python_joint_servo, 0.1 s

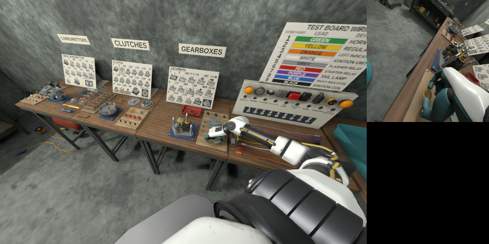R joints -17 64 104 86 -50 -43, 363 -417 38, 0 0 -100, 71 70 0, 12, tips 18 27 107, 18 65 108, 6 44 64, -10 42 58, -22 41 53. Torso joints 434. Base. Head -29 46. Camera 61 -45 688, 61 -33 -72, -48 -88 0
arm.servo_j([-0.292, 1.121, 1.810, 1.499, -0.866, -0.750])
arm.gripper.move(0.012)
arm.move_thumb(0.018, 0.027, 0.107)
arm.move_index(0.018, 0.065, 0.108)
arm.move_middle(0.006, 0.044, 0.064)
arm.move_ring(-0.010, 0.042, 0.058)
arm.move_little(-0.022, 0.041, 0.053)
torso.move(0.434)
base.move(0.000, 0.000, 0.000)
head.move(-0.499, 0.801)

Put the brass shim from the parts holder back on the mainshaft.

arm.servo_j([-0.184, 1.068, 1.862, 1.369, -0.970, -0.578])
arm.gripper.move(0.000)
arm.move_thumb(0.018, 0.031, 0.106)
arm.move_index(0.019, 0.061, 0.106)
arm.move_middle(0.006, 0.045, 0.064)
arm.move_little(-0.021, 0.041, 0.053)
